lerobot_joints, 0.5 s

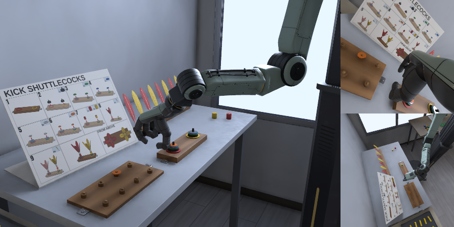R joints -83 5 88 -37 -76 63, 254 472 903, 7 -2 -100, 92 38 6, 22, tips 22 27 129, 22 85 131, 8 53 89, -13 49 79. Torso joints 832. Base. Camera -632 946 1344, 81 -49 -31, -52 -85 1
{"j1.pos": -82.7, "j2.pos": 4.8, "j3.pos": 88.4, "j4.pos": -36.6, "j5.pos": -75.6, "j6.pos": 63.2, "grip.pos": 19, "thumb_x.pos": 21.9, "thumb_y.pos": 27.5, "thumb_z.pos": 128.7, "index_x.pos": 22.4, "index_y.pos": 84.7, "index_z.pos": 130.5, "middle_x.pos": 8.1, "middle_y.pos": 52.6, "middle_z.pos": 89.1, "ring_x.pos": -13.4, "ring_y.pos": 48.5, "ring_z.pos": 79.4, "t1.pos": 832.4, "forward.pos": 0.0, "left.pos": 0.0, "turn_left.pos": 0.0}

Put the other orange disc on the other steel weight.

{"j1.pos": -82.5, "j2.pos": 16.4, "j3.pos": 74.5, "j4.pos": -28.4, "j5.pos": -65.6, "j6.pos": 50.9, "grip.pos": 19, "thumb_x.pos": 21.8, "thumb_y.pos": 27.6, "thumb_z.pos": 128.6, "index_x.pos": 22.9, "index_y.pos": 84.9, "index_z.pos": 130.5, "middle_x.pos": 8.1, "middle_y.pos": 52.6, "middle_z.pos": 89.2, "ring_x.pos": -13.4, "ring_y.pos": 48.5, "ring_z.pos": 79.6, "t1.pos": 832.4, "forward.pos": 0.0, "left.pos": 0.0, "turn_left.pos": 0.0}
